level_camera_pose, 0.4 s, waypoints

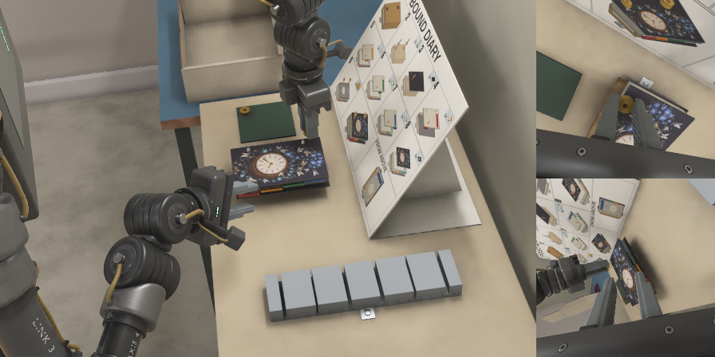R -120 960 965, 53 52 67, -23 85 -48, 25. L -17 1020 1196, 0 100 0, 37 0 -93, 18. Base. Camera 1100, -6 69 72, 100 9 0
R470740491553552567477585452025 L496755549500600500537500407018 B500500500

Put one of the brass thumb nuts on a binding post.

R470740492 L496756549500600500586500450000
